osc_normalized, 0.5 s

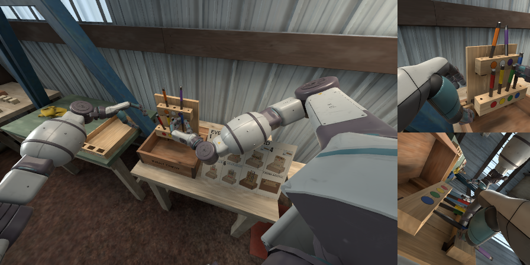R 633 -261 281, 87 -50 3, 50 87 -1, 7, tips 22 44 153, 30 72 154, 5 72 154. L 810 -78 259, -30 -56 -77, -53 77 -36, 69, tips 21 -13 153, 30 -102 154, 6 -103 154. Base. Head -32 44. Camera 122 -44 735, 61 -38 -69, -53 -85 0

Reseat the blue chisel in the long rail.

[0.008, -0.010, -0.058, -0.019, 0.018, 0.073, 1.00, -0.004, -0.015, 0.007, -0.004, 0.006, 0.004, 0.000, 0.000, 0.000, 0.000, 0.000, 0.000, 0.000, 0.000, 0.000, -0.16, 0.000, 0.000, 0.000, 0.000, 0.000, 0.000, 0.000, 0.000, 0.000, 0.000, 0.000, 0.000, 0.000, 0.000]
